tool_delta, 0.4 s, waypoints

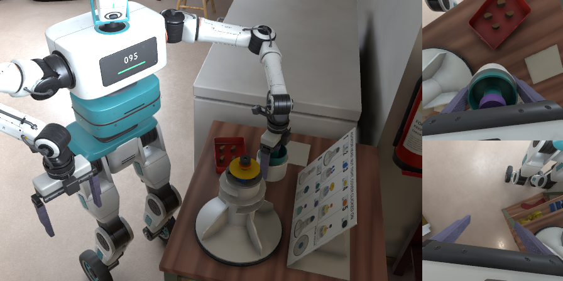R -333 902 729, 0 100 0, 72 0 70, 128. L 229 1046 1075, 0 100 0, 55 0 84, 104. Base. Camera 1881, 1 66 75, 100 -2 0

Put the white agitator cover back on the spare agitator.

R500500500 L499475352500501500490 B500500500
